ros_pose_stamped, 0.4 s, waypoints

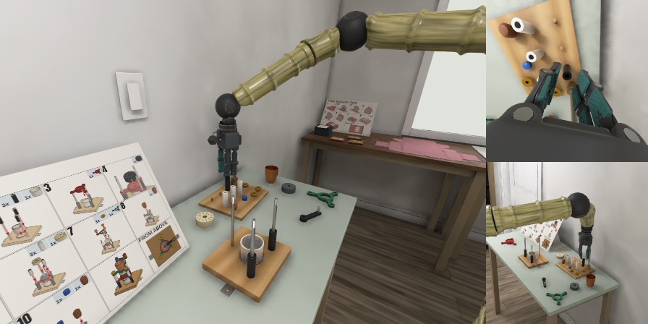R 827 -531 101, 0 1 -100, 52 -85 -1, 32. Base. Camera 769 244 423, 0 -94 -35, -100 -1 3
pose: {position: {x: 0.8274, y: -0.5314, z: 0.1014}, orientation: {x: -0.963, y: -0.271, z: -0.001, w: 0.003}}
gripper: {position: 0.0323}
base: {forward: 0.0000, left: 0.0000, turn_left: 0.000}

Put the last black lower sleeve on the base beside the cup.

pose: {position: {x: 0.8268, y: -0.5325, z: 0.0751}, orientation: {x: -0.963, y: -0.271, z: -0.001, w: 0.003}}
